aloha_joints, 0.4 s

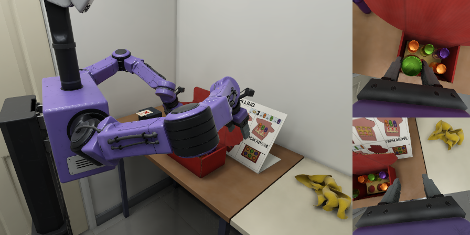R joints 130 55 56 108 73 69 21, 580 -228 1134, 49 10 -87, 20 -98 0, 58. L joints 107 32 72 114 44 97 71, 503 89 1046, 43 13 -89, 28 -96 -1, 52. Torso joints 820. Base. Camera 10 -817 1565, 42 80 -43, 89 -46 1
[1.875, 0.563, 1.260, 1.998, 0.769, 1.685, 1.238, 0.55, 2.270, 0.954, 0.970, 1.892, 1.269, 1.209, 0.369, 0.62, 0.820, 0.000, 0.000, 0.000]

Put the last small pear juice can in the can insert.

[1.825, 0.344, 1.299, 1.819, 0.785, 1.673, 1.250, 0.44, 2.270, 0.954, 0.971, 1.894, 1.269, 1.209, 0.371, 0.62, 0.820, 0.000, 0.000, 0.000]
